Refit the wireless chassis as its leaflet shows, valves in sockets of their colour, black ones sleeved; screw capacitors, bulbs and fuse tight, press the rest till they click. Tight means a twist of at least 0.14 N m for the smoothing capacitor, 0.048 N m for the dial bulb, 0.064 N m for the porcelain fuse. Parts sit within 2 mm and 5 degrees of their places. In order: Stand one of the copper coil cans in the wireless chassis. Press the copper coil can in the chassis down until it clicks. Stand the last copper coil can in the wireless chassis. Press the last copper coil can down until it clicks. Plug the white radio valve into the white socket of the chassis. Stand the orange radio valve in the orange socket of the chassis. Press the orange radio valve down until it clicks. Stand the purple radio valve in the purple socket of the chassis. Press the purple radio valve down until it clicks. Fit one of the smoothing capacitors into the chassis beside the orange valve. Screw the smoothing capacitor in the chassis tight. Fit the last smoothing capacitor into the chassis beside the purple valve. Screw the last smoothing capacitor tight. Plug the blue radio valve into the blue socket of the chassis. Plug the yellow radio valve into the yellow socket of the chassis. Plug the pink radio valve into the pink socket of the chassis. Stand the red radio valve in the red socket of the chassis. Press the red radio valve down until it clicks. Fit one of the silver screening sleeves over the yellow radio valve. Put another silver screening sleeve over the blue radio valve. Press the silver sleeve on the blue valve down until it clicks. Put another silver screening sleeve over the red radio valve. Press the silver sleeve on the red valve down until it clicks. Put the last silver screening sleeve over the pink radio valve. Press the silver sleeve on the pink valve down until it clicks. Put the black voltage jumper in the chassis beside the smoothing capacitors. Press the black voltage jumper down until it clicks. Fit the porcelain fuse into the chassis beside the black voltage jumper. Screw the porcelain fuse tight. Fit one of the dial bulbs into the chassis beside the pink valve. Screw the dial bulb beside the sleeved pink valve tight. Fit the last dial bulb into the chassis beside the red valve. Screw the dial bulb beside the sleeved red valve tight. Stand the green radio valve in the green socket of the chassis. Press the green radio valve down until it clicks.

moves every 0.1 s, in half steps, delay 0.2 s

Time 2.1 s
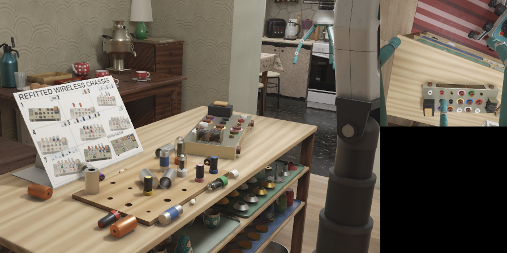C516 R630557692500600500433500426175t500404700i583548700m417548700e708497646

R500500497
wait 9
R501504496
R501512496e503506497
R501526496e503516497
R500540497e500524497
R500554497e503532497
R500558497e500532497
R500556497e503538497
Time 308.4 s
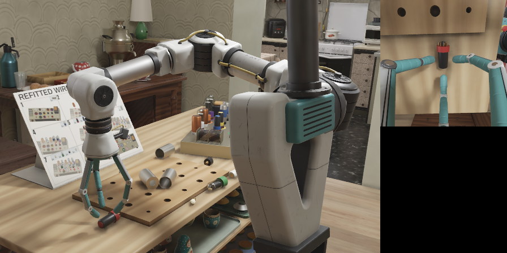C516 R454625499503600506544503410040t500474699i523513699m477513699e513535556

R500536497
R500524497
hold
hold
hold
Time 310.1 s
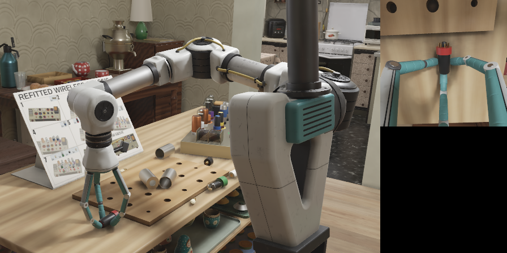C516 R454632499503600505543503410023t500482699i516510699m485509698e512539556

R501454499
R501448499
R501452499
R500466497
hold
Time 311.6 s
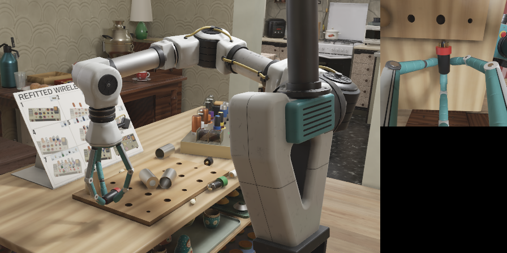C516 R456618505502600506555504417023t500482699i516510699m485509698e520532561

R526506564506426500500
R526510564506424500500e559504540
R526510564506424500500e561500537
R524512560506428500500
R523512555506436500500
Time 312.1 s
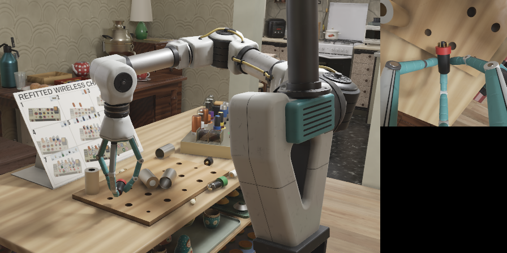C516 R460619518498600508589506454023t500482699i517509699m485509698e531534569

R522522550504448498500
R518528546504462498500
R512536532504476498500
R507542517503488500500
R504540504
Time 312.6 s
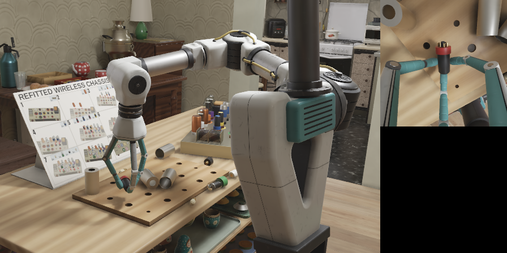C516 R464622530495599510599506491023t500482699i517509699m485509698e539536574

R501534499
R500522497
Rm505497499
hold
hold
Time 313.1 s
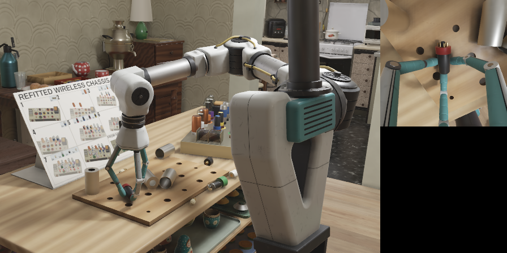C516 R465629531495599510600506495023t500482699i517509699m485509698e539539574

Rt500505498i493494497m503498499
Rt500502499i498498499m501499499
Rt500499500i501500500m499500500
Rt500499500i501501500m499501500
Rt500498500i502501500m498501500
Rt500498500i502501500m498501500
Rt500494500i504502500m495503500
hold
Rt500496501m496502501
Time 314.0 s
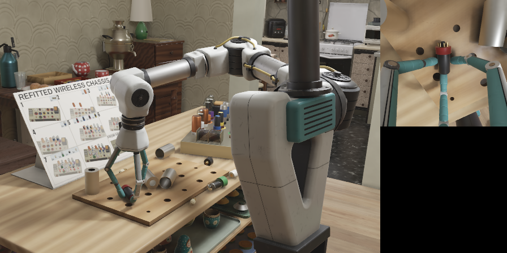C516 R465629531495599510600506495030t500479699i520511699m482510698e539539574

hold
R501498499m498501501
R501482499i501501501
R500464497
R501458496504508504500
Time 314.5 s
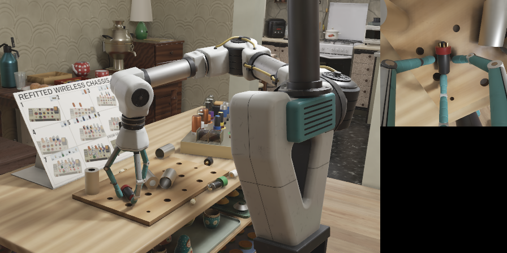C516 R465629531495599510600506495039t500474700i523513699m477513700e539539574

R501462493509516508500i499500500
R504472490515530513500
R504480490519542520500e491456486
R506484487524552527500e484454482
R506486487526556531500m501500500
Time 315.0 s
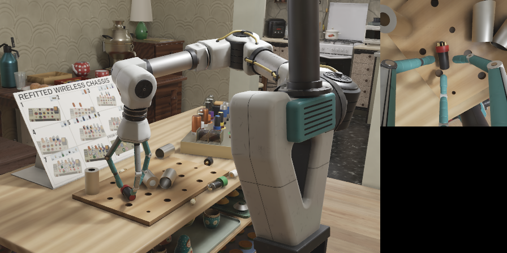C516 R465621531490598518597513482040t500474700i523513700m477513700e539533573

R508488485524558536500
R508488485523556537500
R509490484522552539500
R508492483519550539500
R506494484516546539500
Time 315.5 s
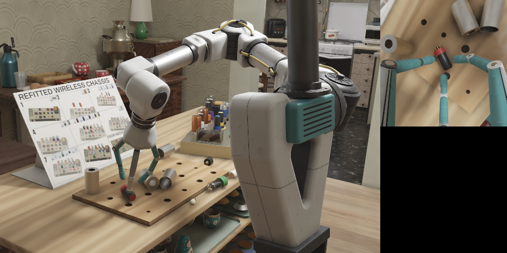C516 R466618530479589539578540451039t500474700i523513700m478513700e533527568

R508496483515542537500
R509496484515538537500
R508498483513534536500
R506502484510528531500
R505504488507522525500
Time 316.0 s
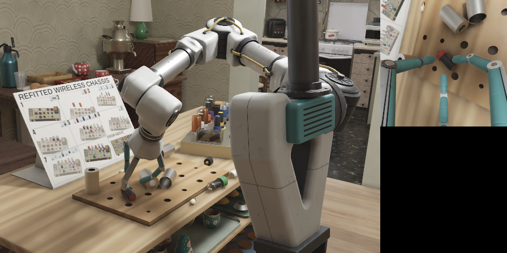C516 R467616529470577556548563438039t500474700i523513700m478513700e523526562

R504504493505514515500
hold
hold
hold
hold
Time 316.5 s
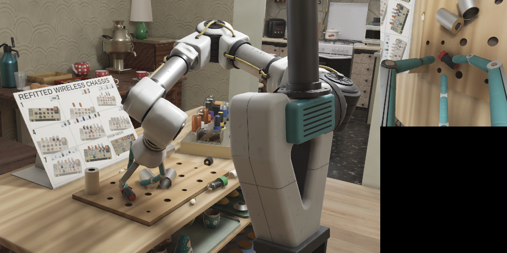C516 R467616528468572561534569436039t500474700i523513700m478513700e518528559

R499520504500498500500
R496538510500496500500e508512510
R492554517500494500500e509518514
R490556518
R491548516
R493540510
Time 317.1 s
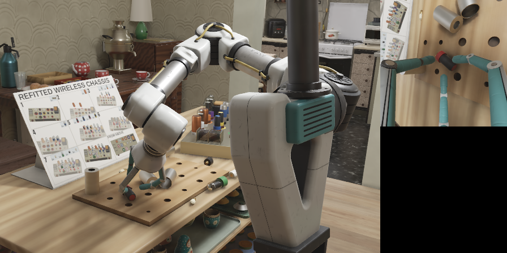C516 R466622530466572561535569437039t500474700i523513700m478513700e519531560

hold
R497512500
R499504499
hold
Rt500504500i497498500m502498500
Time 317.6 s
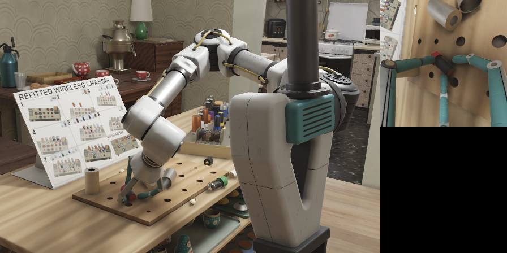C516 R465628532466572560535569437039t500474700i523513700m478513700e518534561

Rt500509500i492495500m507495500
Rt500502499i497498499m502498499
Rt500506498i492495497m508495498
Rt500507497i493496497m508496497
Ri492496498m508496498
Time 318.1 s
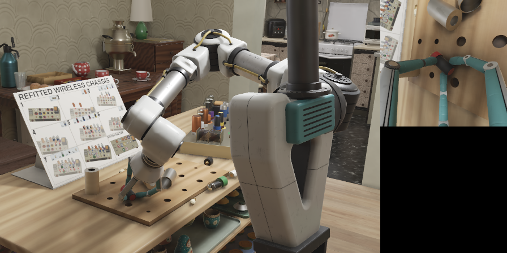C516 R465628532466572560535569437028t500479699i517510699m482510699e518534561

Rt500505499i492496498m508497498
R500496497t500505499i490496497m510496497
R500492497t500505499i489495496m511495496
R500486497t500506499i487495496m513494496
R501480496t500506498i485494495m515494495
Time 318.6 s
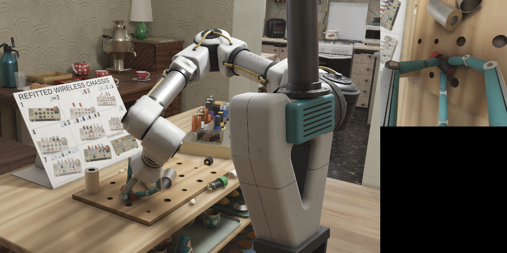C516 R465627532466572560536569437021t500484698i516508698m484508698e519534561

R503470494t500506498i484494494m516494494
R502462491i483494494m518495494
R505456488500500500500i482494494
R506458487i482495494e513466498
R504468490e513468501
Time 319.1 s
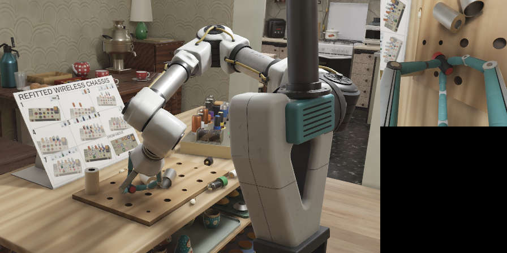C516 R466621531466572560536569437018t500487697i515507698m484507698e520530561

Ri482496494m519496494
Ri481496494
hold
Ri481497494m519497494
Rt500503500
R503490497
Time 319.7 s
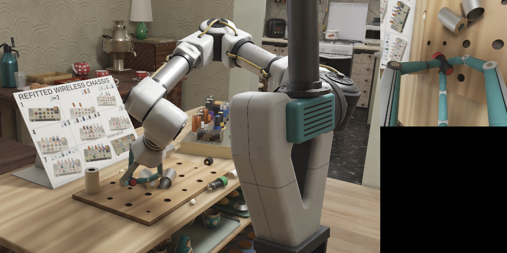C516 R466617530466572560536569437018t500488697i515507698m484507698e521527560

R501470499t500502500i482497494m518497494
R504444501497502503500
R506418508495506506500i481497494m519497494
R514410523491508510500t500501500
R523418543487512515500e609458550
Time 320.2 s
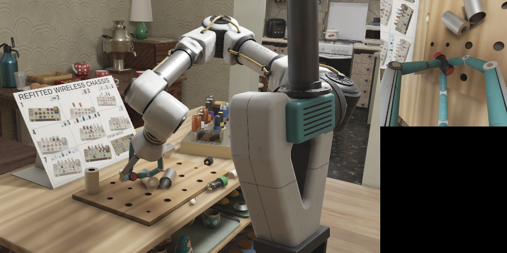C516 R467610531466573560534569436018t500488697i515508698m484508698e525523562

R536438570480518519500i481497494m519498494e642480566
R552458598472526526500e687506583
R560474619465532533500t500501500i481498494e721534584
R567484628458536538500
R568490631455540538500t500500499
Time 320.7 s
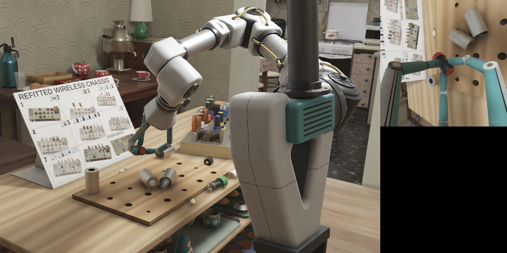C516 R474597545463576553515561422019t500488697i515508698m485508698e553521575

R568494631454542536500m519498494
R566496633452544535500e722578499
R567496631451544534500t500500501e703574476
R569494632451544531500e681566464
R569496632449544529500e655560457
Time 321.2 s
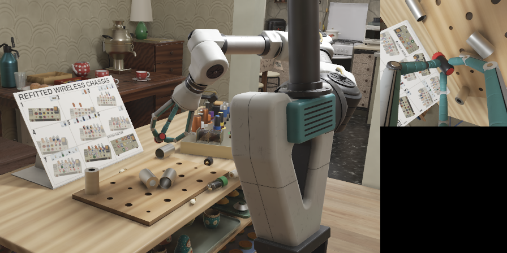C516 R487596571456581538478531408019t500487697i515508698m484508698e599536580

R568496634449544527500
R568498634447546525500
R566496633447546522500
R566496633447546520500
R568498634446546518500
